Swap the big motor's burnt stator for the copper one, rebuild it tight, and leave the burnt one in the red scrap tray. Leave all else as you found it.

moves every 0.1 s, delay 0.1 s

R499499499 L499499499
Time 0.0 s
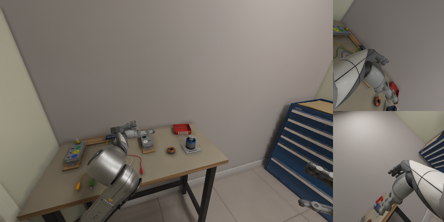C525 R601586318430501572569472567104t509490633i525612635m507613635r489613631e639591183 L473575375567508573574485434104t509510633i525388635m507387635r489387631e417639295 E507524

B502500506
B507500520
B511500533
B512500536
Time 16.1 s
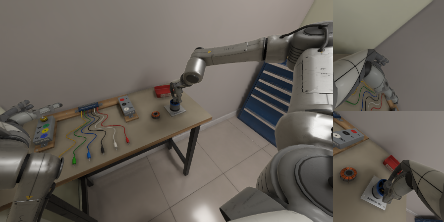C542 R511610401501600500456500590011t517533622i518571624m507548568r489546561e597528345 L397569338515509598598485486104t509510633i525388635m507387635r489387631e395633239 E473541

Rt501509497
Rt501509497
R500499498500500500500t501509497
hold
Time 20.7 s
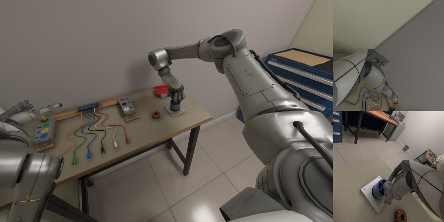C542 R511610401499600500582500443011t517531622i518570623m507547573r489544564e549536362 L397569337515509599598485486104t509510633i525388635m507387635r489387631e396633239 E473541

R501498499500447500500t500509498m500500497
R500498499500447500500t500509497i501492497m500500497r500501498
R500498499501448500500t500508498m500501498
R500499499501448500500t500507498i501493498m500501498r500501499e524481492
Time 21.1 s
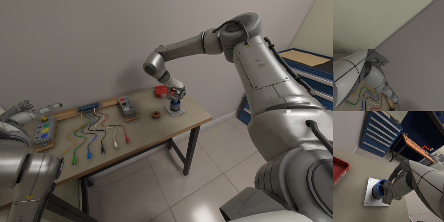C542 R511610401500600499598500519012t517531622i518570623m507547569r489545561e554526359 L397569337515508598598485486104t509510633i525388635m507387635r489387631e396633239 E473541

R500499499500448500500t500507498r499501499
R500498499500448500500t500507498
R500498499500448501500t500507498
R500499499500448501500t500506498e543495485
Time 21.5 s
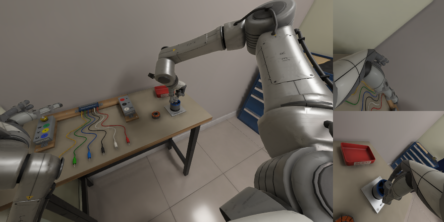C542 R511610401501600500563500578012t517531622i518570624m507548567r489546560e567518355 L397569338515508598598485486104t509510633i525388635m507387635r489387631e396633240 E473541

R500499498500448501500t500506498i501493497
R500499498499448501500t500506498
R500499498499450501500t500505499i501495498
R500499498500463501500t500501500i500498500
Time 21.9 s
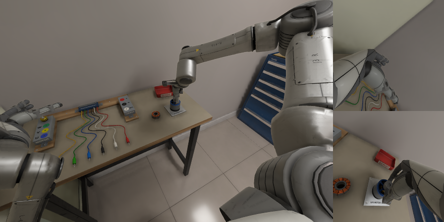C542 R511610401501600499479501598012t517532622i518571623m507548567r488546560e586518348 L397569338515509598598485486104t509510633i525388635m507387635r489387631e395633240 E473541

R499499498500479501500t500499500i500500501e510504496
R499499499500497501500
R499499498500513501500t500499500i500500499
R500500498499532500500t500499500i500501499
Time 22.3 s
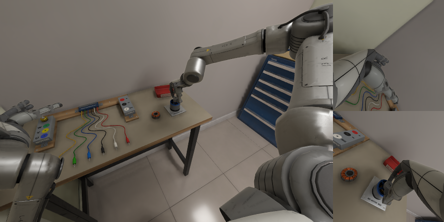C542 R511610401500600500457500590014t516530622i518572625m507548567r488546560e593519345 L397569338515509598598485486104t509510633i525388635m507387635r489387631e395633239 E473541

R500499499500547500500t500497500i500503499
R499499499501553499500t499496500i499504500e456493518
R500498499501554499500
R500498499500554499500i500502500m500499504r500499504
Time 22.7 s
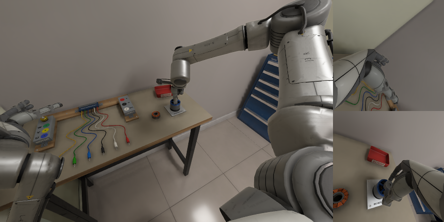C542 R511610401499600499522501597019t516527622i517576624m507548567r488546560e581517350 L397569338515509599598485487104t509510633i525388635m507387635r489387631e396633240 E473541

R500499499500554499500t500499500m500498507r501499506
R499500499500554498500i500499500m500498508e452510514
R499499498500554498500i500499500m500500507r500499506
R499498498500553499500m500501506r500499505
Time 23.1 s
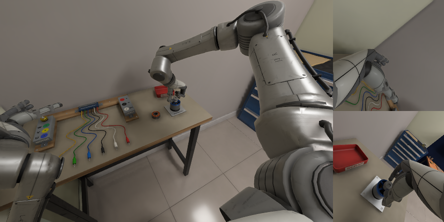C542 R511610401499600500580501560020t516526622i517577624m507546574r489545565e563520356 L397569338515509599598485487104t509510633i525388635m507387635r489387631e396633240 E473541

R500499498500553499500r500499504
R500500498500553499500r500499502
R500500499499553499500
R500500499499553500500
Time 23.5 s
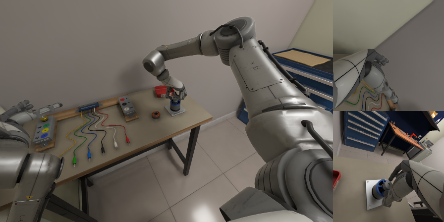C542 R511610401500600500599500484020t516526622i517576624m507547580r489544571e551528360 L397569337515509599598485486104t509510633i525388635m507387635r489387631e396633240 E473541

R500500499500552500500
R501499499500552500500
R501499499500552500500e507519502
R501500499500552500500
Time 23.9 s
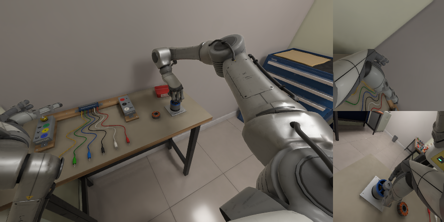C542 R511610401500600500549500413020t516526622i517576624m507547580r489543571e550539362 L397569337515509598598485486104t509510633i525388635m507387635r489387631e396633239 E473541

R500499499500550500500t500501500i500498500
R501499498500538501500t501505500i501495500
R501499498500523501500
R500498498500511501500t501505500i501495500
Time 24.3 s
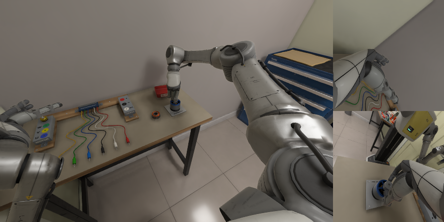C542 R511610401501600500491500400018t516527622i517574624m507547580r489543571e559543362 L397569337515509598598485486104t509510633i525388635m507387635r489387631e396633239 E473541

Rt500501500i500498500
Rt500505499i500495498m500500498r500500498
R500499498501500500500t500510497i501491496m500500496r500500497
Rt501511497i502490496r500500497
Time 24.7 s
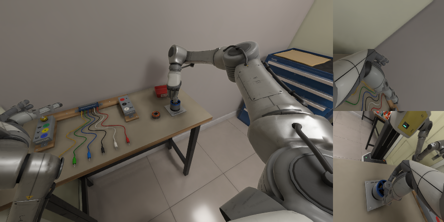C542 R511610401500600499481499402013t516530622i518570623m507547579r489543570e562544361 L397569337515509598598485486104t509510633i525388635m507387635r489387631e396633239 E473541

R500499499500500500500t501513497i502489496m500500497r500500497
Rt501512497m500500497r500500497
Rt501511497m500500497r500500497
R500499498500499500500t500510497i501490496m500500497r500501497
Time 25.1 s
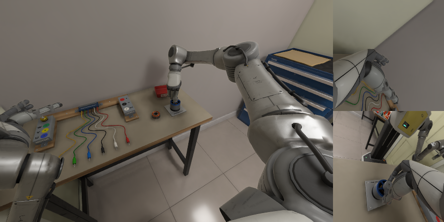C542 R511610401500600499481499402011t516531622i518569623m507547574r489543566e562544361 L397569337515509598598485486104t509510633i525388635m507387635r489387631e396633240 E473541

R500499498500492500500t500510498i501491497m500500497r500501497
R500499498501483500500t500509497m500500497r500501497
R500499498501468500500t500509497i501492497m500500497
R500499498500455500500t500509498m500501497r500501498
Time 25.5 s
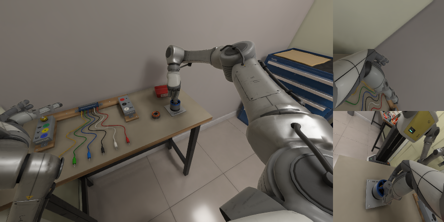C542 R511610401500600500494500400012t516531622i518570623m507547571r489544563e559543362 L397569337515509598598485486104t509510633i525388635m507387635r489387631e396633240 E473541

R499498498500449499500t500509498
R500498498500448499500t500510498i501491497r500502499
R500499498500447499500t500509497
R500499498501447499500t500509497e492476497
